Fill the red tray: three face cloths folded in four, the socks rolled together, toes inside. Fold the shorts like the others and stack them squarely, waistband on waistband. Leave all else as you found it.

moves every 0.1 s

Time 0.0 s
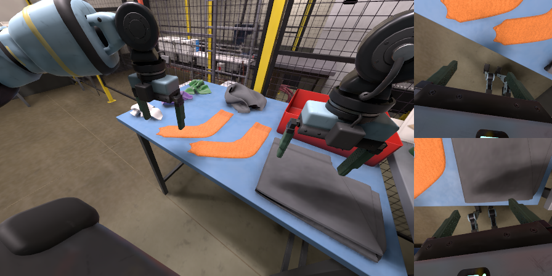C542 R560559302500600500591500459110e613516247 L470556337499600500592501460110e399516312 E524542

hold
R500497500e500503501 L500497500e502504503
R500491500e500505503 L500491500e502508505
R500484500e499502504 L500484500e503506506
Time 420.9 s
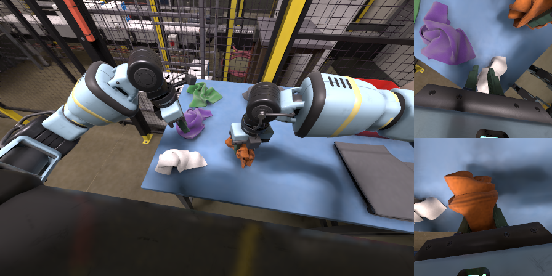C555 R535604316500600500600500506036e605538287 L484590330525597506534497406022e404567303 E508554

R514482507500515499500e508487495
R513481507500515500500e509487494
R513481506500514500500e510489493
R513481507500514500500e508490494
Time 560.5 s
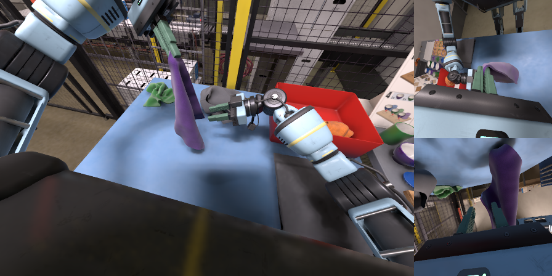C555 R505590348406534510490500401038e591580274 L484537340543569442424563519003e415532319 E514554

hold
hold
hold
hold
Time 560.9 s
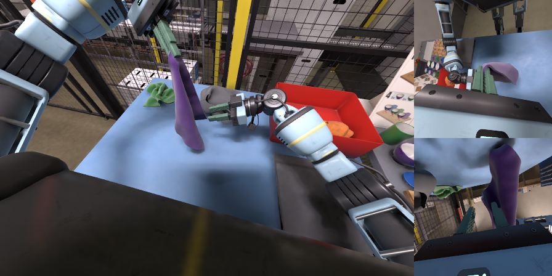C555 R505590348406534510490500401038e591580274 L484537340543569442424563519003e415532319 E514554

hold
hold
hold
hold
hold
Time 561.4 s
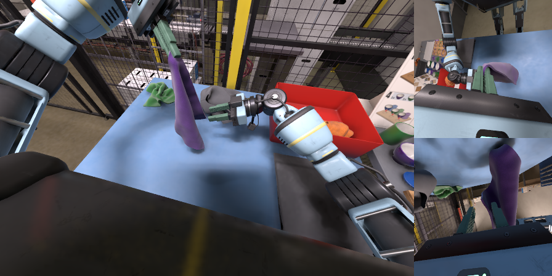C555 R505591348406534510490500401038e591580274 L484537340543569442424563519003e415532319 E514554

hold
hold
hold
hold
hold
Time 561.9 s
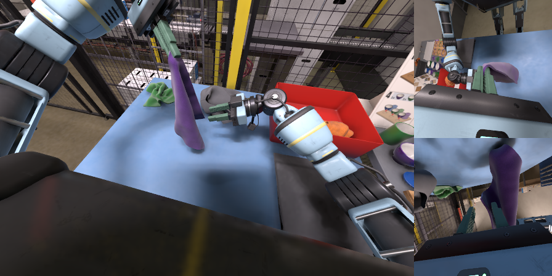C555 R505591348406534510490500401038e591580274 L484537340543569442424563519003e415532319 E514554

R492503499
R484506499500498502496
R481507499
R483507499500498502500
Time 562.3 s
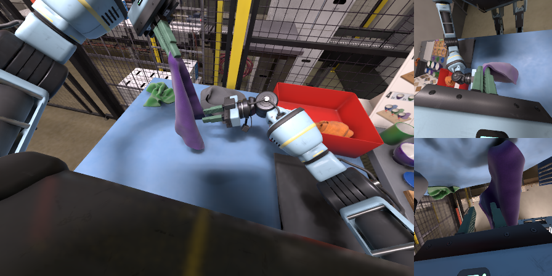C555 R499593347405532507492500400034e587582274 L484537340543569442424563519003e415532319 E514554

R489504499
hold
hold
R501500500500500500492
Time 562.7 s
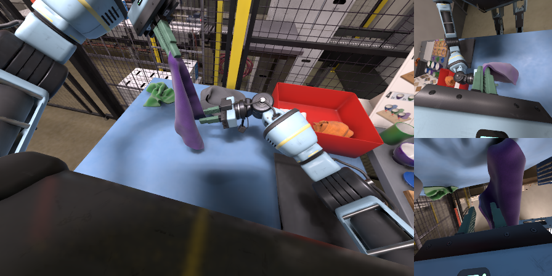C555 R497594347405531507493500400033e584582275 L484537340543569442424563519003e415532319 E514554

hold
hold
hold
R500500500500500500491
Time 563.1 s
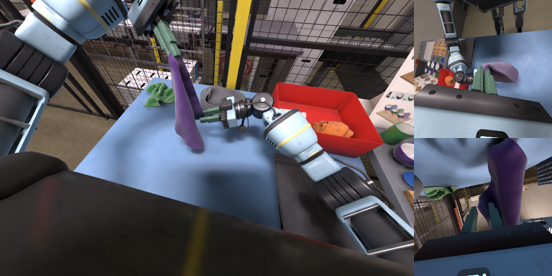C555 R497594347405531507493500400019e584582275 L484537340543569442424563519003e415532319 E514554

hold
R500500500500500500493
hold
R500500500500500500495
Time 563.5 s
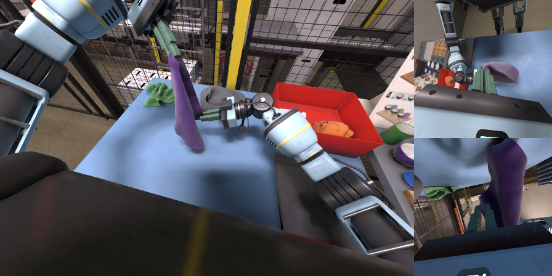C555 R497594347405531507493500400004e584582275 L484537340543569442424563519003e415532319 E514554

R500500500500500500495
hold
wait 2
R500500500500500500490
hold
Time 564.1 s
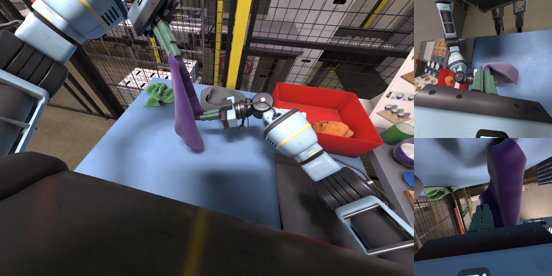C555 R497594347405531507493500400003e584582275 L484537340543569442424563519003e415532319 E514554

hold
hold
hold
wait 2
R508494498499502496500 L498499501502499498500
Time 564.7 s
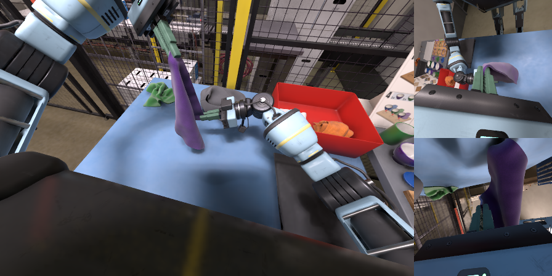C555 R497594347405531507493500400003e584582275 L484537340543569442424563519003e415532319 E514554

R517489495498503491500 L496498503504498496500
R521486494498503489500 L496497503504497495500
R520486494498503489500 L497497503504497494500
R520486495497504490500 L496498504504497494500
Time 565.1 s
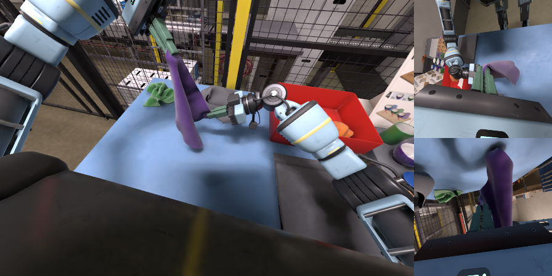C555 R505588345411545510488498401003e594576275 L482536341550569448428567520003e411533318 E514554

R520486495498504490500 L495499504504498495500
R520484496501504488500 L495501504505498495500
R520482495504505486500 L495504504507499495500
R520482495505506486500 L493506505508499495500
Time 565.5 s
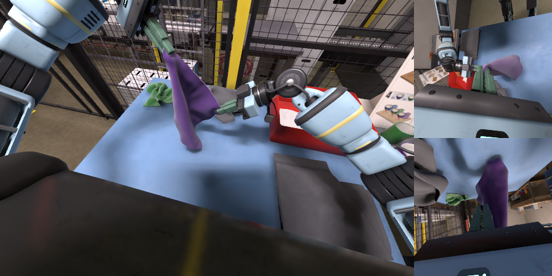C555 R514581343422560517480502402003e603566274 L480536343557569455433570524003e406535316 E514554

R520481495505506486500 L493506506508499495500
R519481495505505485500 L493506506508499495500
R518482495505505485500 L494506506508499495500
R515482496504505486500 L495507506508499496500e488503494
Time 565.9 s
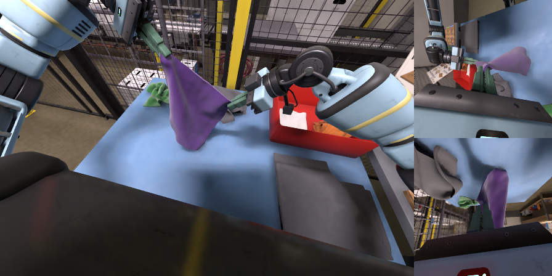C555 R523573341438573528474515405003e610554274 L477539345562569464438572531003e400538313 E514554

R512482497502505487500 L496508506508500497500e490501495
R510482498502504487500 L497509506507500498500
R510482498502504487500 L497509507507500498500
R510482498502505487500 L497509507507500497500
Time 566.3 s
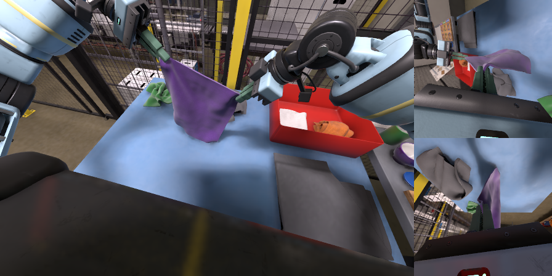C555 R528564339456583535471524407003e610543275 L476543348565571472441570539003e396540311 E514554

R509482498501504487500 L497509507508500497500
R506484500499503487500 L498510509508499498500
R504486502497502486500 L499509511507499498500
R503486504496502485500 L499510512507499498500
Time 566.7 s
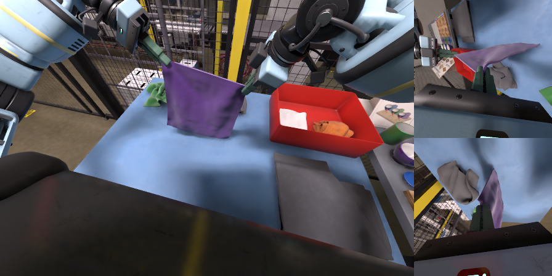C555 R531557339475590535472528408003e605532279 L475547352568571481443568547003e394542310 E514554

R503487503496502486500 L499509511506499498500
R502492501497501492500 L499505507504499499500
hold
hold
